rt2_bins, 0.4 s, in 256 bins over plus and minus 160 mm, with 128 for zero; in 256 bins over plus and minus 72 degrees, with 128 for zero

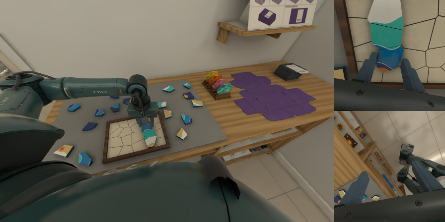R 311 -345 337, -1 0 -100, -96 -27 1, 80. L 365 218 48, 0 0 -100, -37 93 0, 45. Base. Head 19 48. Camera 104 26 484, 63 22 -74, 33 -94 0

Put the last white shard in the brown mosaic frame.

0 128 128 128 128 128 128 70 132 98 140 128 128 113 145 128 128 128 128 128
